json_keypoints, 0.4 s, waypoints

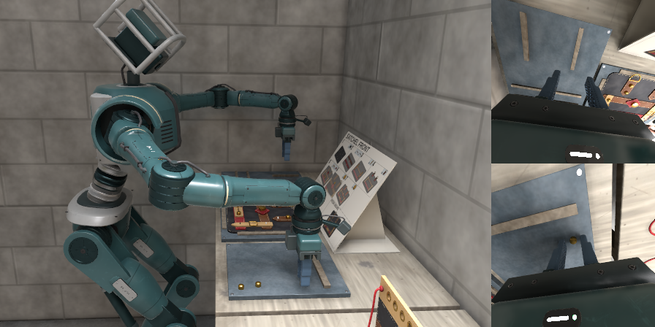R 486 -436 22, 0 0 -100, 1 -100 0, 28. L 548 279 129, 0 -1 -100, 0 -100 1, 48. Base. Camera 289 -1296 539, 6 96 -27, 100 -6 2
{"right": {"points": [485.0, -436.8, 141.9, 485.4, -412.6, 22.0, 485.6, -460.2, 21.8]}, "left": {"points": [548.5, 279.9, 248.7, 548.4, 245.1, 128.9, 548.6, 313.3, 128.6]}, "base": [0.0, 0.0, 0.000]}

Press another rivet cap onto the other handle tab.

{"right": {"points": [484.7, -437.0, 134.4, 485.1, -412.5, 14.5, 485.3, -460.1, 14.3]}, "left": {"points": [548.6, 280.0, 248.8, 548.3, 245.2, 129.0, 548.5, 313.4, 128.6]}, "base": [0.0, -0.1, 0.000]}
